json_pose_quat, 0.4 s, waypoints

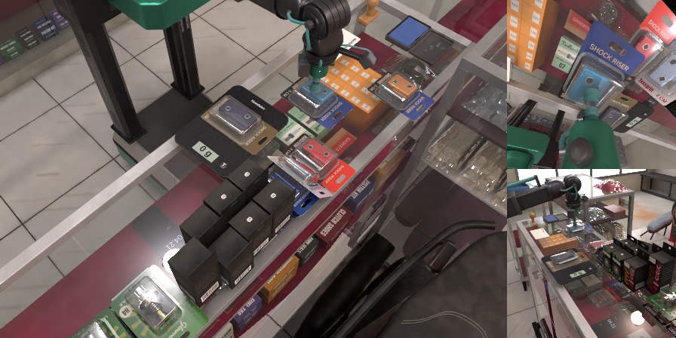R 701 -99 104, 0 1 -100, 69 -72 0, 0. Camera 1061 -657 820, -37 38 -85, 72 69 -1
{"arm": {"position": [0.701, -0.099, 0.104], "rotation": [0.002, -0.927, -0.375, -0.002], "gripper": 0.000}}

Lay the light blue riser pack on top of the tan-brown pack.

{"arm": {"position": [0.623, -0.190, 0.103], "rotation": [0.000, -0.919, -0.393, 0.001]}}
